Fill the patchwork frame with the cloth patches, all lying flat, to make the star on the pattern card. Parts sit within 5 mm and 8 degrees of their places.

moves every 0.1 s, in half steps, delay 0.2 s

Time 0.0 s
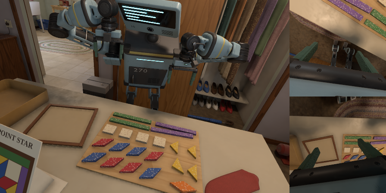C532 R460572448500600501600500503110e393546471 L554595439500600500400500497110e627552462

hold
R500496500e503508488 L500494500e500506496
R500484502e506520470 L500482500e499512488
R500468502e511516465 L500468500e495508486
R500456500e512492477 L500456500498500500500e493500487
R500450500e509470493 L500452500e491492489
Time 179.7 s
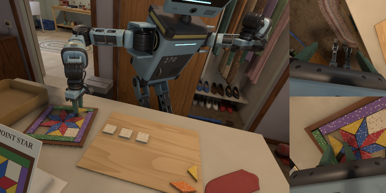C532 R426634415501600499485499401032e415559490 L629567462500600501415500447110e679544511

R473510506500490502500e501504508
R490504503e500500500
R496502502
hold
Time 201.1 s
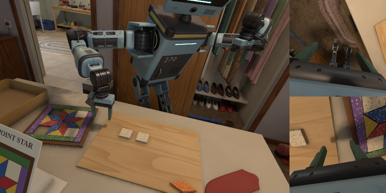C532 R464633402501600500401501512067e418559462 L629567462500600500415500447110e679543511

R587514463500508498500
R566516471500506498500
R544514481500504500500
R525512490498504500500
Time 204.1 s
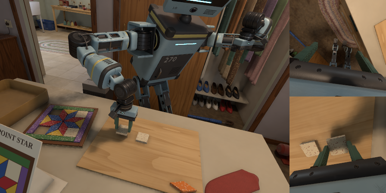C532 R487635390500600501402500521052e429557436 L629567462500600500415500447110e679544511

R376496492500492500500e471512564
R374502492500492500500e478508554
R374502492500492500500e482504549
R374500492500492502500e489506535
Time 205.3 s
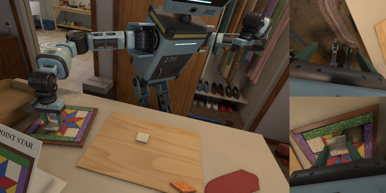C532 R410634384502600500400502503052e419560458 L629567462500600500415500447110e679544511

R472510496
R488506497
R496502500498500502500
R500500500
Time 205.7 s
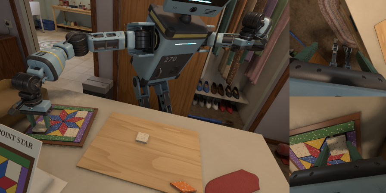C532 R398637383502600501400502500052e420561453 L629567462500600500415500447110e679543511

hold
hold
hold
hold
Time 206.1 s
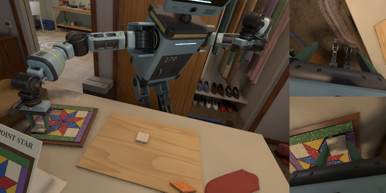C532 R398637383501600500400501500052e420561454 L629567462500600500415500447110e679543511

R502500500
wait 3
R500506498
R500510498
R500514498
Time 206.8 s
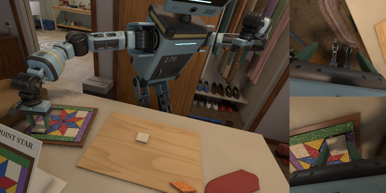C532 R398637383501600500400501500052e420561454 L629567462500600500415500447110e679543511

R498518500
R498514500
R500506500
hold
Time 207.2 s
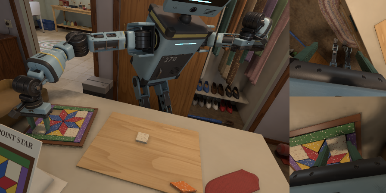C532 R398640382501600500400501500052e421561452 L629567462500600500415500447110e679543511

hold
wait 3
R498500502
hold
hold
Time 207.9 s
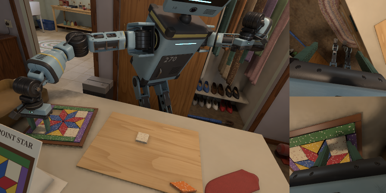C532 R398641382501600500400501500052e421561452 L629567462500600500415500447110e679543511

hold
R500500500500498500507
hold
hold
hold
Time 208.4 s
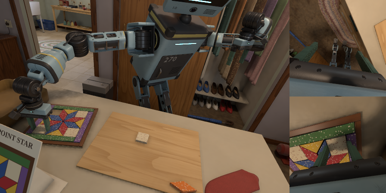C532 R398641383501600500400501500058e421561452 L629567462500600500415500447110e679543511

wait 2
R500482500
R504466500500502500508
R528468500
R556482500500504502500e492504525
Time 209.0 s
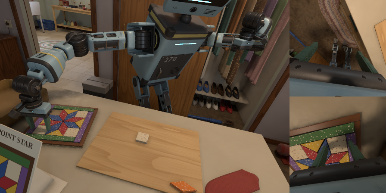C532 R398638382501600500400501500059e421561453 L629567462500600500415500447110e679543511

R588486501500506502500e490504525
R608488500500506500500e493496517
R624492502502506500500e498496506
R630496500500508500500e502498494
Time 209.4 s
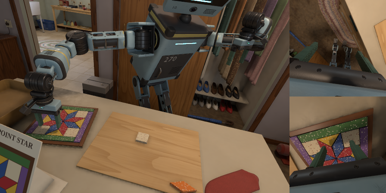C532 R412634383500600500400500503067e419560458 L629567462500600500415500447110e679543511

R634500500500508498500e505498482
R634500502500508498500e510498469
R634502502500508498500
R634500500500508498500
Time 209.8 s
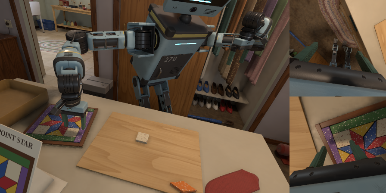C532 R440633384500600500400500508067e419560457 L629567462500600500415500447110e679543511

R634500502500506500500
R634500502500506500500
R632500502500508498500
R632500500500508498500
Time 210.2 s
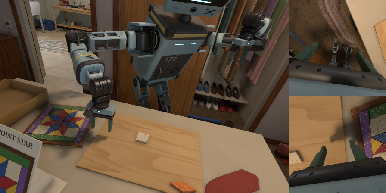C532 R468633385499600500401499513067e423558447 L629567462500600500415500447110e679543511

R630504502502508498500
R622508503502506498500e566486419
R600514502500506500500e561488435
R578516500
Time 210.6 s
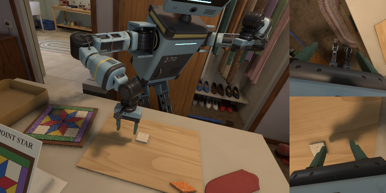C532 R496634386500600501402500519067e434556430 L629567462500600500415500447110e679543511

R552518502500504500500
R532510500500502498500
hold
R502502500
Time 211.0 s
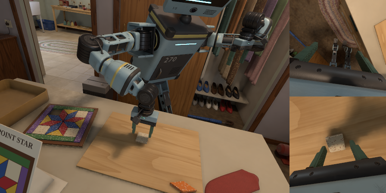C532 R511637386499600501403499522067e446555418 L629567462500600500415500447110e679544511

hold
hold
R500514500
R500528500498500500497
R498526500
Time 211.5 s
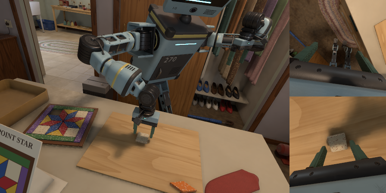C532 R512637386500600501403500522067e447555417 L629567462500600500415500447110e679544511

R498512500500498498497
hold
R500500500500500500500
hold
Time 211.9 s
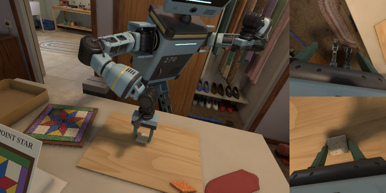C532 R512642386500600501402500522061e448556417 L629567462500600500415500447110e679544511

R502500500500500500497
R500500500500500500496
R500500500500500500497
hold
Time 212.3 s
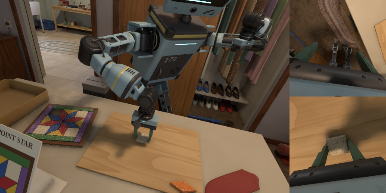C532 R512642386500600501402500522058e448556417 L629567462500600500415500447110e679544511

R500500500500500500497
hold
hold
R500500500500500500497
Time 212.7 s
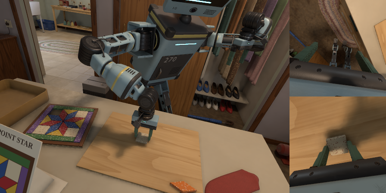C532 R512642386500600501402500522053e448556417 L629567462500600500415500447110e679544511

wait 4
R500482500
R496466502
R475466506
R451474512500498500500
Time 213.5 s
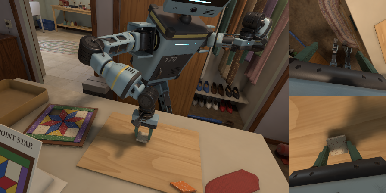C532 R512639386500600501402500522052e447556417 L629567462500600500415500447110e679544511

R422478522500496500500
R402480527500494500500
R387488529500494500500
R383496531500494500500
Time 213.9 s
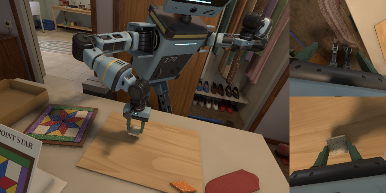C532 R499634389501600501402500520052e438555425 L629567462500600500415500447110e679544511

R381500533500494502500
R379500535500494502500e453516609
R379500535502492500500e460516605
R381502533502492500500e470514600
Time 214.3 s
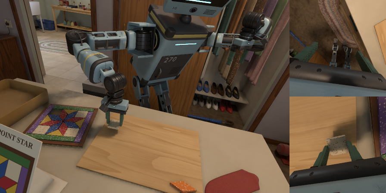C532 R475633396501600500401501515052e423558447 L629567462500600500415500447110e679544511

R383500533500494502500e479504593
R381500533500494502500e485506587
R381500533500494500500
R383500531500494500500
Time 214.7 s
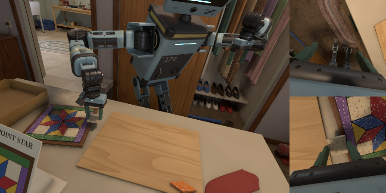C532 R449633403501600500401501510052e416560468 L629567462500600500415500447110e679543511

R381500533500494502500e498496556
R383500533500494502500e500502546
R387504533500494500500e501500536
R395508530502494500500e502506524
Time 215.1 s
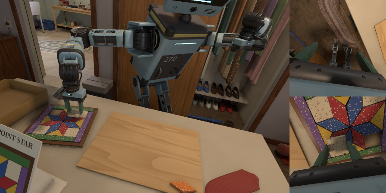C532 R424633409501600500400501506052e415560483 L629567462500600500415500447110e679543511

R412512525500494500500
R430518521500496500500
R453514512500496502500
R473510506
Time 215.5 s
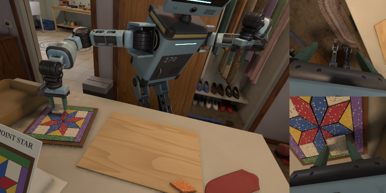C532 R403635415502600500400502501052e415561489 L629567462500600500415500447110e679544511

R490506503
hold
hold
hold
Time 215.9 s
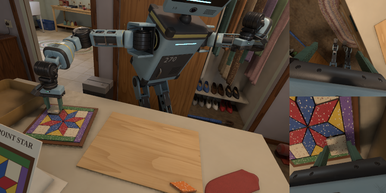C532 R398637416501600500400501500052e415562489 L629567462500600500415500447110e679544511

R500504500
R500508500
R500514498
R500518500
R500514500
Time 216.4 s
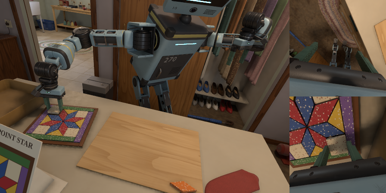C532 R398639416501600500400501500052e415562489 L629567462500600500415500447110e679544511

hold
R500502500
hold
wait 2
R500500500500500500507
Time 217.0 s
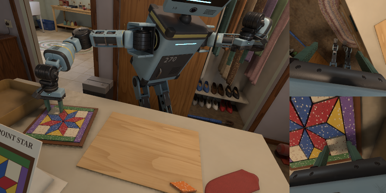C532 R398641416501600500400501500052e415562488 L629567462500600500415500447110e679544511

hold
hold
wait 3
R500482500e500498504
R500462502500500500540e501494514
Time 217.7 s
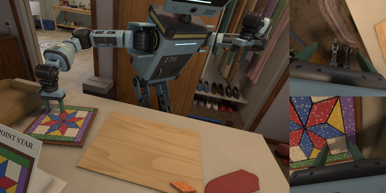C532 R398641416501600500400501500059e415562488 L629567462500600500415500447110e679544511

R494444520500500500540e502484530
R487434541500500500540e503478542
R479426565500500500536e507470563
R474426580e512468573
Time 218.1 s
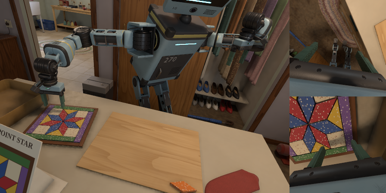C532 R397632419501600499400501500082e415561491 L629567462500600500415500447110e679544511

R471428586e517470571
R474438582
R483458559502500498500e515454541
R492478531e509428513
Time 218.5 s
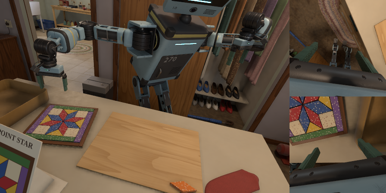C532 R391617436501600499400501500110e418554506 L629567462500600500415500447110e679544511

R495488516e511392489
R495488516500500500500e518372471
R495486516e521384465
R495486518e521410465
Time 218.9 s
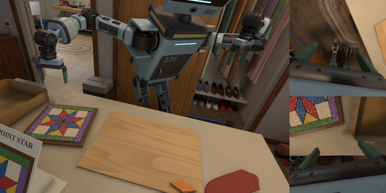C532 R389612443502600500400502500110e421539511 L629567462500600500415500447110e679544511

R495490516e521430467
R495492514e518448471
Re509474485
hold
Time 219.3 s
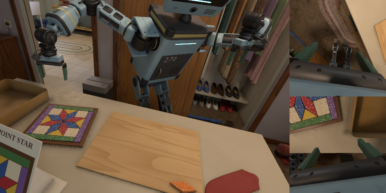C532 R388610446501600500400501501110e425518503 L629567462500600500415500447110e679544511

hold
hold
R500500500
hold
